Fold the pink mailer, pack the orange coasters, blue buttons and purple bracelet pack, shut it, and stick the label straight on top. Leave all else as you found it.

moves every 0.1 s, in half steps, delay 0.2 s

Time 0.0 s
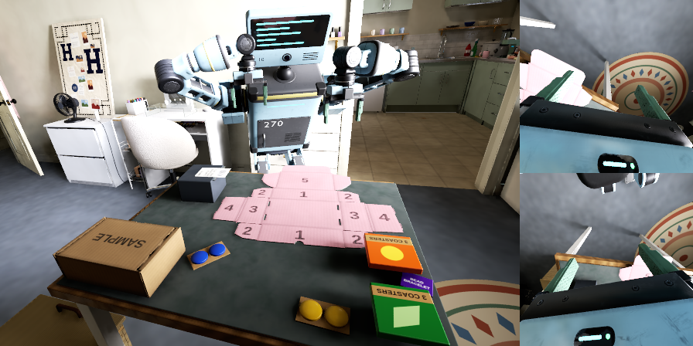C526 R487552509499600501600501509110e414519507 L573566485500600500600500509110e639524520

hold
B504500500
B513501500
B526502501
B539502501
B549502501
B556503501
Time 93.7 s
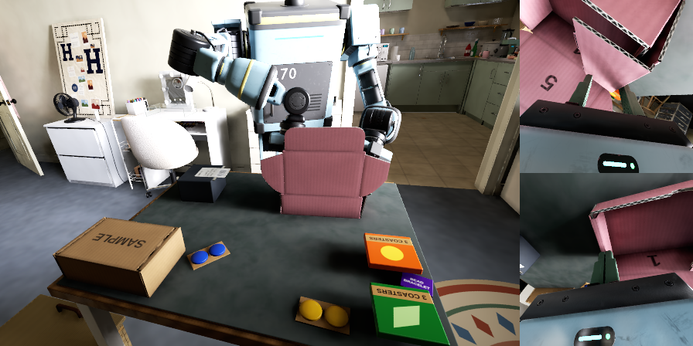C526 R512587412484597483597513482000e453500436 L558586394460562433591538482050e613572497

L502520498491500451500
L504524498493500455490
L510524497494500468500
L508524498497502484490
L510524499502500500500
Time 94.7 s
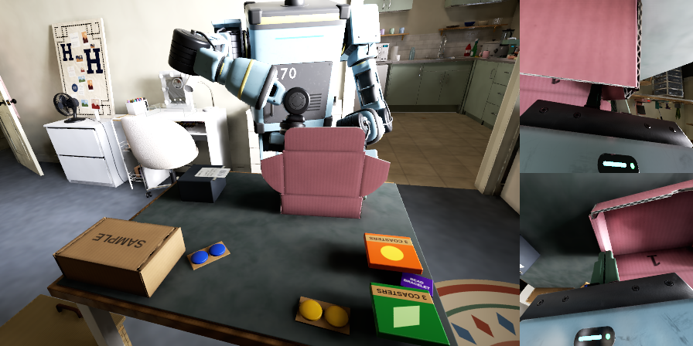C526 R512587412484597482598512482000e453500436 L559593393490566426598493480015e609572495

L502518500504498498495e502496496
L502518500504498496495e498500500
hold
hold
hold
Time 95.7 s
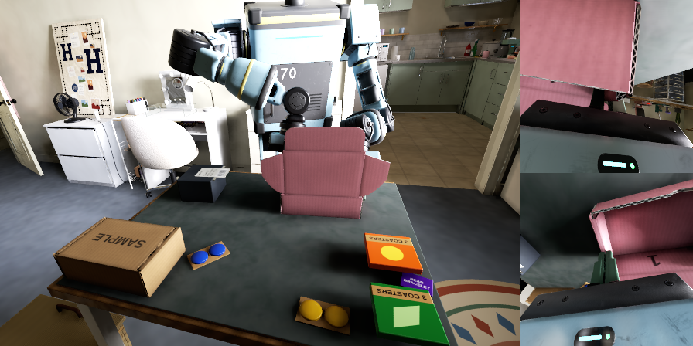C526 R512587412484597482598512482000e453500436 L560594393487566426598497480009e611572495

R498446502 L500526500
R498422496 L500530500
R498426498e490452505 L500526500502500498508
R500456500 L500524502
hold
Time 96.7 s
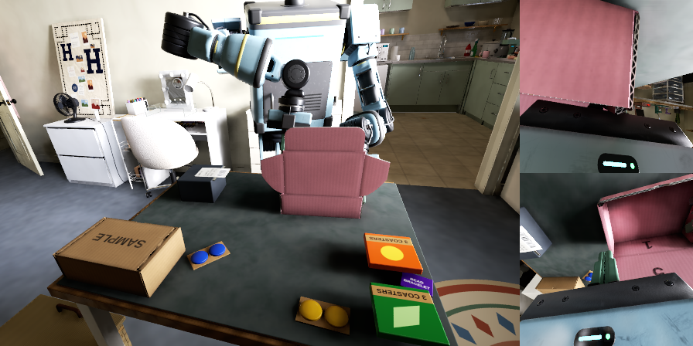C526 R512571412484597483598513482000e450491437 L560596393488567427598496480010e610572495

hold
hold
hold
L500522500
L500526500
L500532500
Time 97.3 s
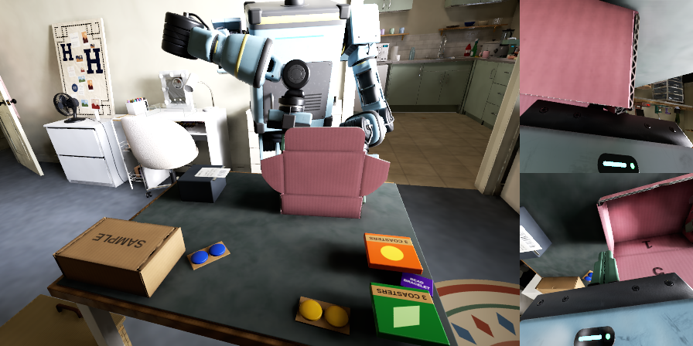C526 R512571412484597483597513482000e450491437 L560596393488567427598496480010e610572495

L500534500
L500534500
L500530500498502500508
hold
hold
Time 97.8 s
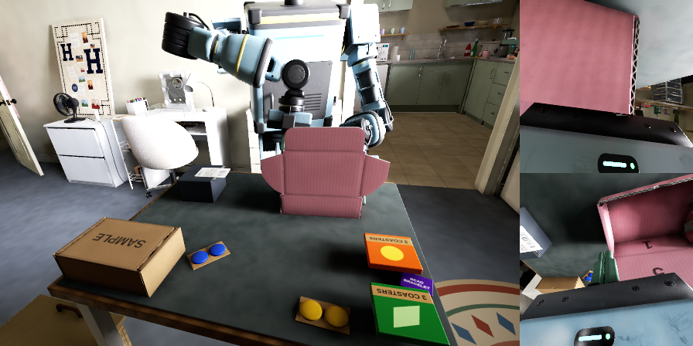C526 R512571412484597483598513482000e451491437 L560597393489568428598496481011e610572495

hold
L500528500496500502522
hold
hold
R500502498
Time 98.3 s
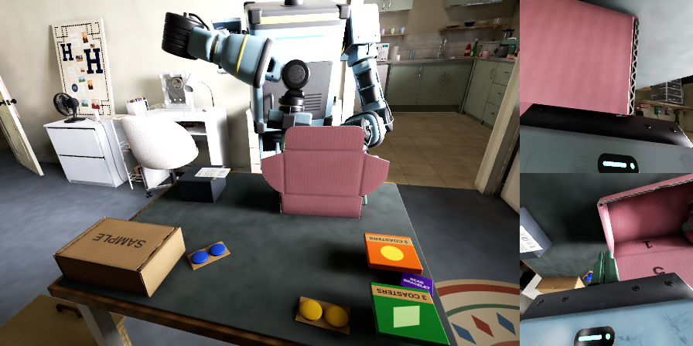C526 R512571412484597483597513482000e451491437 L560598393489569428598496481025e610572495

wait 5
L500520498
L500512498
L500504498494500502500
L500496498
L500494498
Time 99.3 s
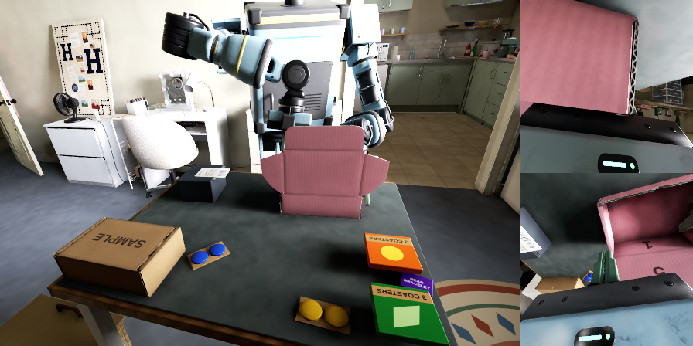C526 R512572412484597483597513482000e451491437 L560598394489569429598496480033e610572495

hold
hold
hold
hold
hold
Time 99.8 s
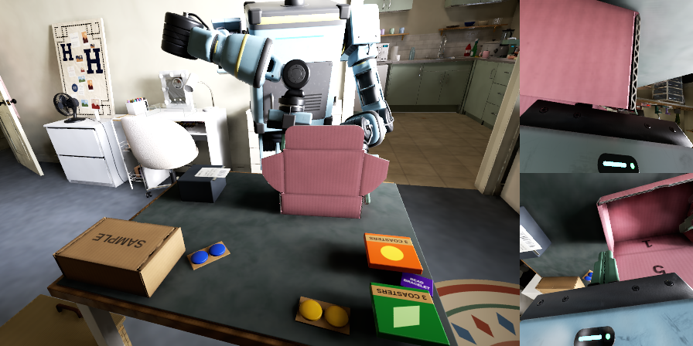C526 R512571412484597483598513482000e450491437 L560596393488568427598496480033e610572495

hold
L502506502
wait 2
L502474506
L503440510
L503424512
L501432512
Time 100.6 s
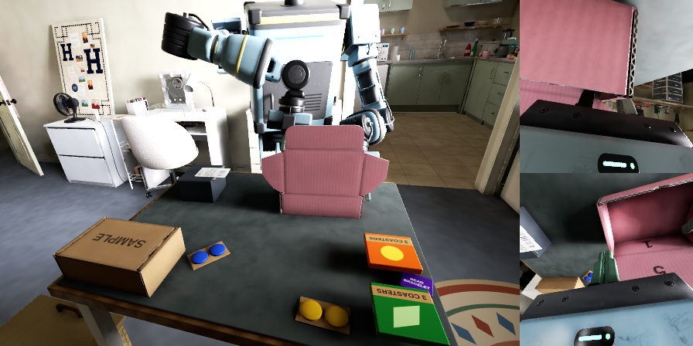C526 R512572412484597483597513482000e450491437 L560595394488568427598496480033e610572495

L502460506
hold
L500502500
hold
hold
hold
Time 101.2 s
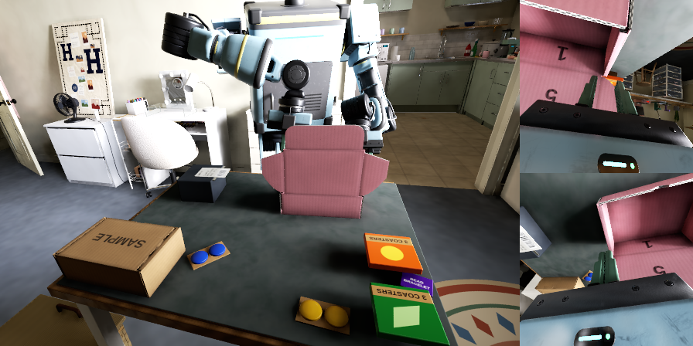C526 R512572412484597483597513482000e450491437 L561581396488567427598496480033e612570493

L498500500
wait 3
R459504512500500498500 L531484522510500499500
R420506523500500494500 L563468546518500497500e550488503
R404506528502498492500 L582474563522498495500e565488514
R404508530502498492500 L592492570526498494500
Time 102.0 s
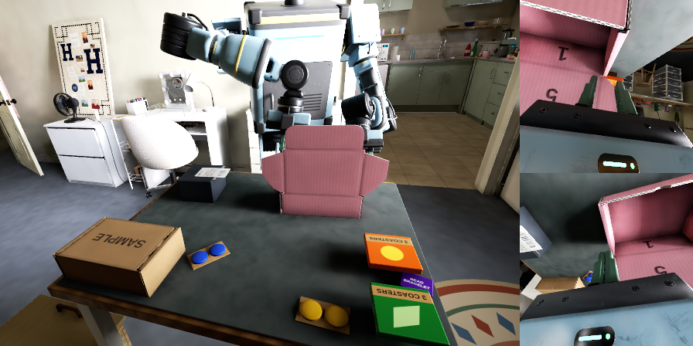C526 R509572413485597483598512482000e447491438 L563579398488570429598496480033e613570493

R406508530502500494500 L596502572528500494500
R408506529502500494500 L596502572528500494500
R406508528502498492500e410502571 L596504574528498494500
R406508528500498492500 L596502574528498496500
R406506530502500494500 L596500574526498496500
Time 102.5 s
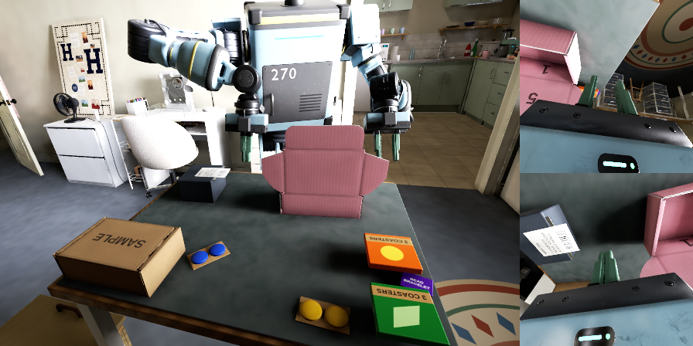C526 R483574421492598484598505483000e419492452 L587576416493584447598496480033e631566500

R406506530502500494500 L596502574528498494500e576460543
R408506529502498494500 L596500574528500494500e598432542
R412508527502498494500 L598498572528500494500e609406547
R445506519 L598500574528498494500e595404554
L588498569524498495500e565422554
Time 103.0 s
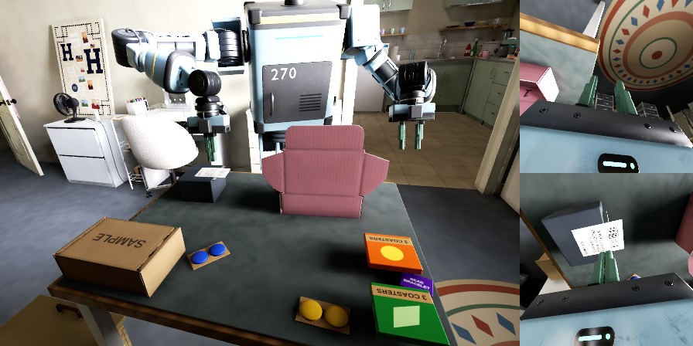C526 R458575429500599486599498484000e397495476 L613576436498595469598496480033e651556511

L554500541516500497500
L519500513
hold
hold
hold
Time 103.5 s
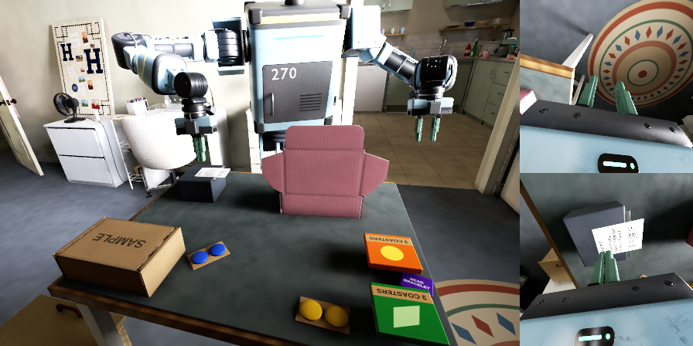C526 R451576431501599486599497485000e393496484 L630576450501599486598496480033e666540522

hold
L502500498
R500498500
hold
hold
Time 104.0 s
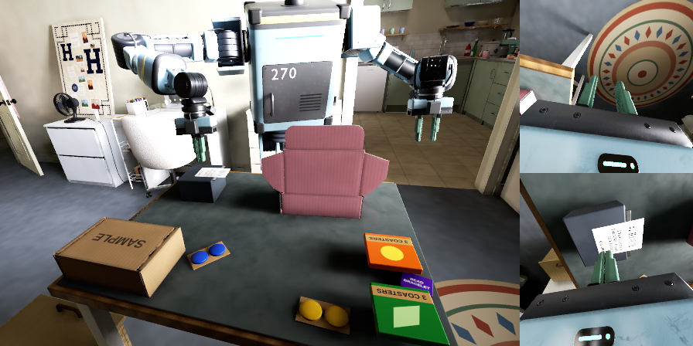C526 R451576431501599486599497484000e393496484 L630576449502599486598496480033e666540522

hold
B501501496
B505502484
B510504468
B514506453
B517508441
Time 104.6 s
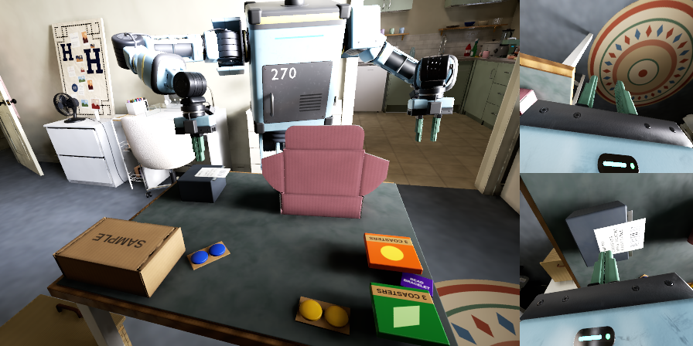C526 R450575432501599486599497484000e393496486 L630575448502599486598495479033e667540518

B519509434
B520509433
B519509437
B517507444
B513506456
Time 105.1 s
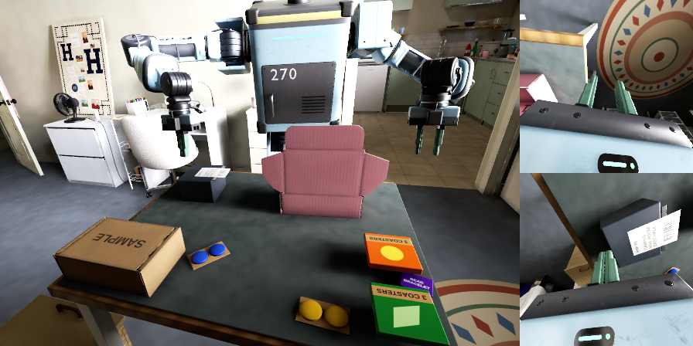C526 R434575443498599486592497461000e391496508 L613576418499599486590495457033e665540480

B509504471
B504502487
hold
hold
hold
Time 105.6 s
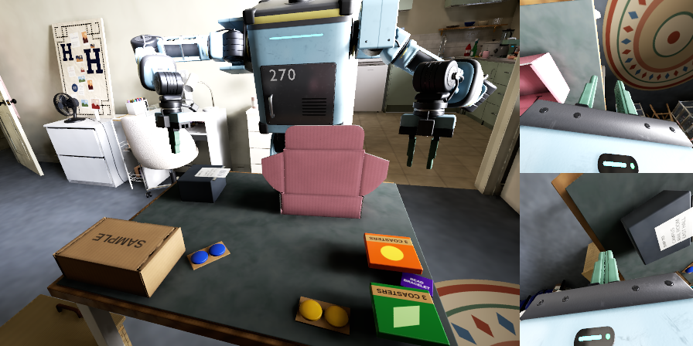C526 R426575452496599487586497448000e392496523 L599576401497599487583496445033e659540455

R500500500
hold
hold
hold
R500498500 L500498500
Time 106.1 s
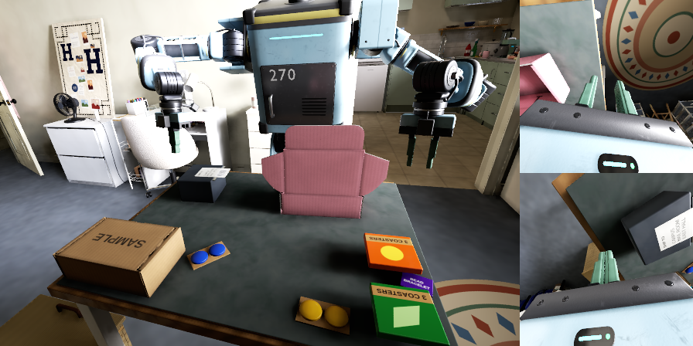C526 R426575452496599487586497449000e392496522 L599576402497599487583495445033e660540455

hold
Re499508503 Le501504496
Re497516505 L500498500e504510492
Re496522508 Le503512491
R500494500e496524508 Le503514489
Re496526508 Le504516488
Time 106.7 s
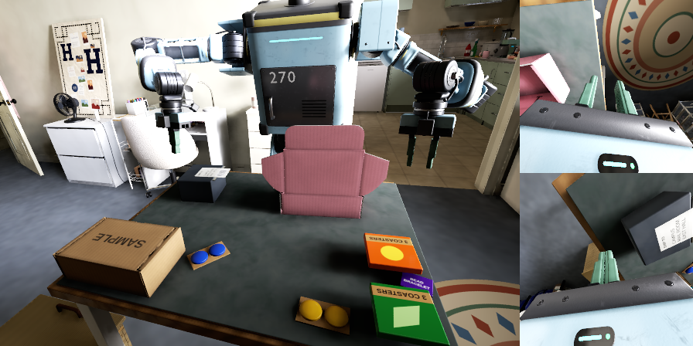C526 R426576452496599487586497449000e392498523 L599576402497599487583496445033e660541455

Re496532508 Le504520486
Re496534508 L499496498e502522482
Re496538508 Le502526480
Re498540507 Le502528480
Re497540505 Le502528480
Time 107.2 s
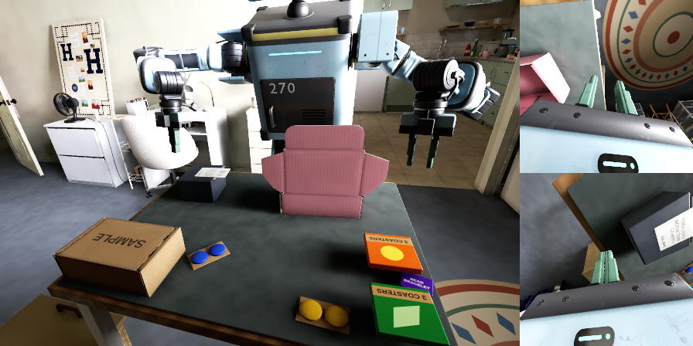C526 R426575452496599487586497449000e391505525 L599575402497599487583495445033e660546451

Re497540505 Le499528479
Re499538503 Le499528479
Re499538503 Le499528479
R500500500e498536501 Le497528480
Re498534501 Le499522479
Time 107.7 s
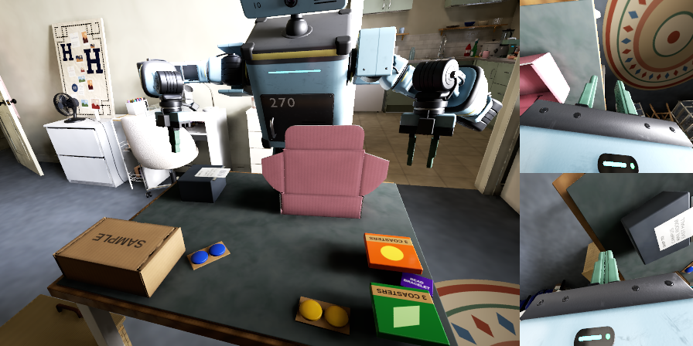C526 R426575452496599487586497449000e390516526 L599575402497599487583495445033e660553445

Re499534498 Le504514480
Re499534498 Le506508481
R501500502e499534496 Le508504485
Re499530496 Le506502487
Re499526496 Le506502487
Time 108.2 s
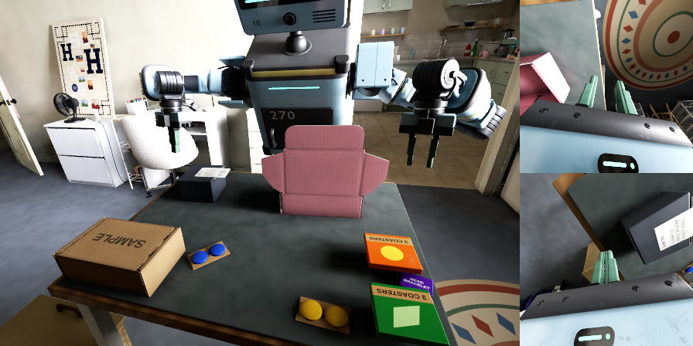C526 R426575452496599487586497449000e390526526 L599575402497599487583495445033e661558440

Re498526494 Le506502487
Re497530492 Le506504487
R502500499e499530492 Le504504488
Re499528492 Le503504489
Re499528492 Le503504491
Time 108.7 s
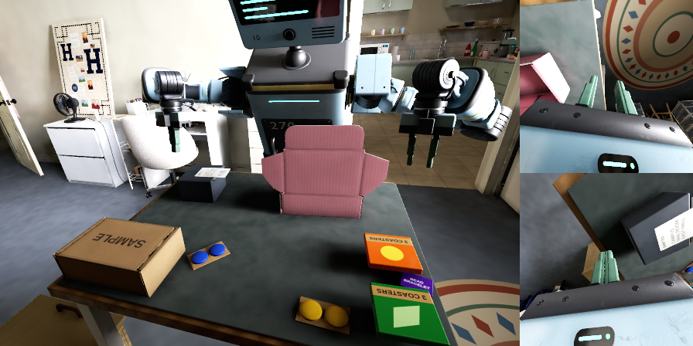C526 R426575452496599487586497449000e390534524 L599575402497599487583495445033e662559436

Re499526492 Le503506491
R500502500e500524494 L500502500e501510489
Re498520494 Le499508492
Re499516496 L500500500500502500500e500504494
hold
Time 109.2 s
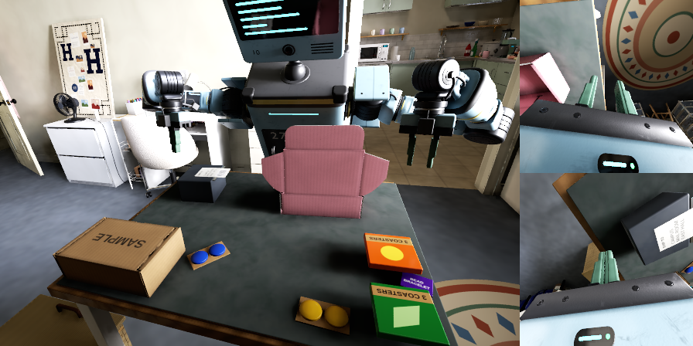C526 R426575452495599487586497449000e389541522 L599575402497599487584495445033e663560433

R500502500 L498502501
hold
hold
hold
hold
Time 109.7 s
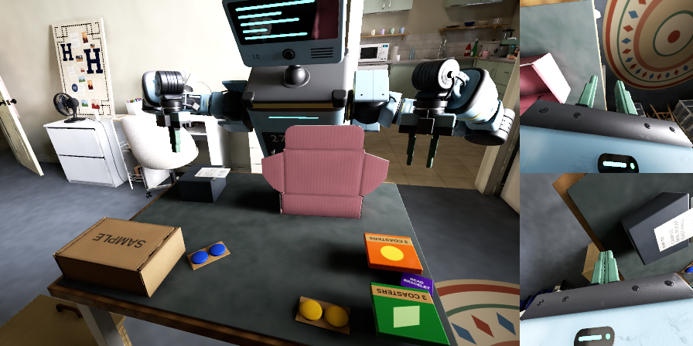C526 R426575452495599487586497449000e389543521 L599575402497599487583495445033e662561432

L480520471502494499540e483512474
L461536439504488501540e459518448
L466528412506486500540e456506445
L483510398506486500540e461486452
L492502393504486499540e464476457
L491502391504486499530e463470458
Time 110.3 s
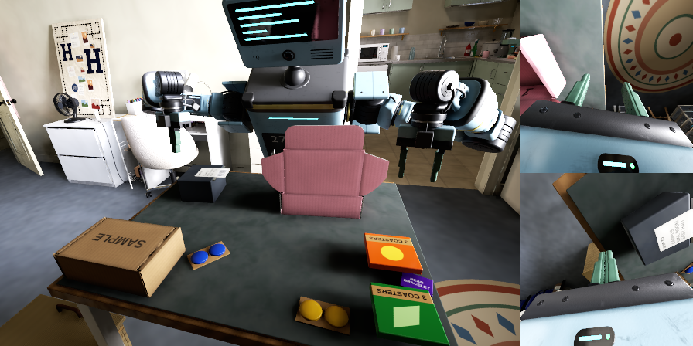C526 R426575452495599487586497449000e389544521 L593580390498599490587497451065e656563423

L480502397504486501500e456466456
L467500408504486501500e446462453
L447500423504486499500e437460451
L428500438504486499500e429456452
L412500451504486499500e419460453
